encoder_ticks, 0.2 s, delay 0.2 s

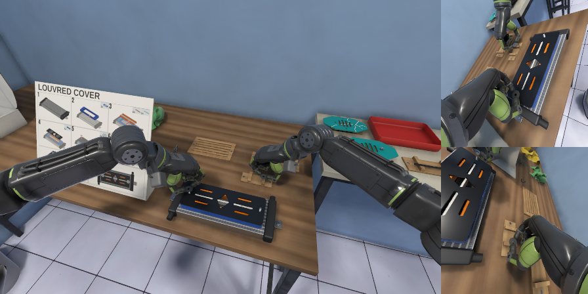R joints 74 17 -78 67 88 -56 -27, 573 18 24, 1 -1 -100, 34 94 0, 7, tips 18 30 107, 18 61 109, 6 43 67, -10 40 59, -21 39 53. L joints 50 66 -53 120 72 -61 10, 434 216 59, -2 -2 -100, -77 64 1, 6, tips 18 -32 106, 18 -61 108, 6 -44 65, -10 -43 57, -22 -41 52. Torso joints 328. Base. Camera 104 26 526, 73 21 -64, 28 -96 0
2890,2237,1160,2805,3051,1408,1742,7,18,30,107,18,61,109,6,43,67,-10,40,59,-21,39,53,2614,2796,1451,3419,2866,1352,2162,6,18,-32,106,18,-61,108,6,-44,65,-10,-43,57,-22,-41,52,328,0,0,2048

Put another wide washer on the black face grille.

2933,2313,1143,3012,2947,1394,2019,0,17,34,105,19,56,106,6,44,64,-10,42,58,-21,41,52,2614,2796,1451,3420,2866,1352,2162,0,18,-33,105,19,-56,105,6,-44,64,-11,-43,57,-22,-42,53,328,0,0,2048
